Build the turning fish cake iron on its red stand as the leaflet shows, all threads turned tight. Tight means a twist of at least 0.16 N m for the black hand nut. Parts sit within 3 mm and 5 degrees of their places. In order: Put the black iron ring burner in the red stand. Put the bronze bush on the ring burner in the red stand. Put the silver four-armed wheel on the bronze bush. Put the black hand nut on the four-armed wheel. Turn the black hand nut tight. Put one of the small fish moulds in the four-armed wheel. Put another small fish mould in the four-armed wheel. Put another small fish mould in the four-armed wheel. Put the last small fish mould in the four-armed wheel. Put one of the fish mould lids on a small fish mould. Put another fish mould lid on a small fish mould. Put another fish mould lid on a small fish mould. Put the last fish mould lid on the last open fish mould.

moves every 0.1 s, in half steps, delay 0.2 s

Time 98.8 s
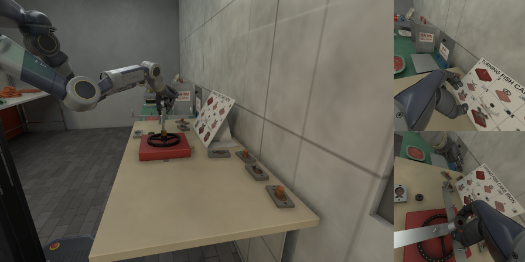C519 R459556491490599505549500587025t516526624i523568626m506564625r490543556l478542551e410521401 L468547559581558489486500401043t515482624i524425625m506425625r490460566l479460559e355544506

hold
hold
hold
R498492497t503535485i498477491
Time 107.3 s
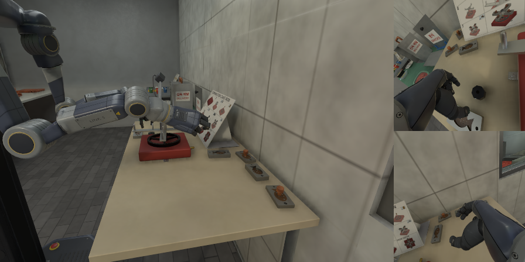C519 R500551415528557577594500466050t515514624i524579625m506579625r490541566l479539560e387548373 L422591547500600500442500418038t515489625i515417625m506456574r490460566l479461559e337552491

R478526424500536500500
R481520437500530500500
R486514453500522500500
R493508472500512500500
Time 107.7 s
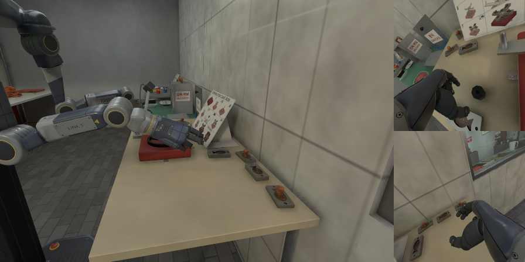C519 R497557397548557567581500442050t515514624i524579625m506580625r490541566l479539560e375552373 L422591547500600500442500418038t515489625i515417625m506456574r490460566l479461559e337552491

R496504489
hold
hold
hold
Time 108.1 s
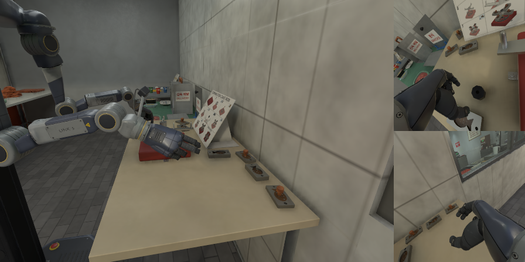C519 R495559390555557561575500434050t515514624i524579625m506580625r490541566l479539560e371553373 L422591547500600500442500418038t515489625i515417625m506456574r490460566l479461559e337552491

hold
R498498501
R499500503
hold
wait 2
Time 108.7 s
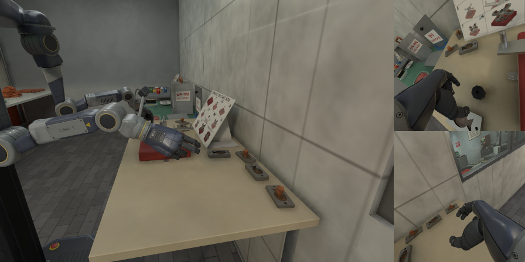C519 R495559390554557561575500434050t515514624i524579625m506579625r490541566l479539560e371553373 L422591547500600500442500418038t515489625i515417625m506456574r490460566l479461559e337552491

L508508493500498500500
L515522486
L523538480498498501500
L528548476t500496500i499505500e510496517
L522542482t500488500i499512500
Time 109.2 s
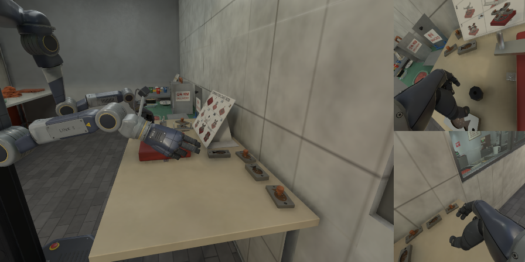C519 R495559390554557561575500434050t515514624i524579625m506579625r490541566l479539560e371553373 L424594546500600500443500418038t515489625i515417625m506456574r490460566l479461559e338552491

L513530490i500512500
R497496499500502500500 L505516492t500489500i500512500
Lt500491500i500505500
Lt501497499i501505499
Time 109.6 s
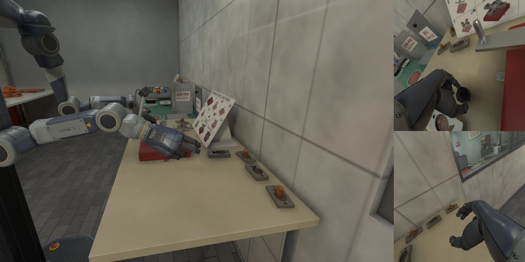C519 R495559390554557561575500434050t515514624i524579625m506579625r490541566l479539560e371553373 L429603542499600499444499417023t515480625i515427625m506456574r490460566l479461559e340551494

Lt502488496i503514496m500500497r500500498l500499498
R499500498 Lt502480494i503523493r500500497l501500497
Lt502477494i503523493m500500497r500500497l501499497
Lt502476493i503523493m500500497r500500497l501499497
